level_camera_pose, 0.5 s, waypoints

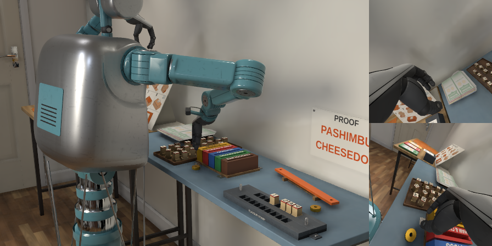R 28 503 1676, -17 98 -3, -16 0 99, 11, tips 15 29 125, 15 65 126, 6 43 74. L -173 160 2001, 0 100 0, -77 0 -64, 39, tips 15 -19 124, 24 -74 125, 6 -74 125. Base. Camera 589, -1 24 97, 100 3 0
R507626669483598497484500599011t500500500i500500500m500500500 L457540750500600500423500436039t500500500i500500500m500500500 B500500500

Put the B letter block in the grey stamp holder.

R494629693484599505530500595010 Li500501500
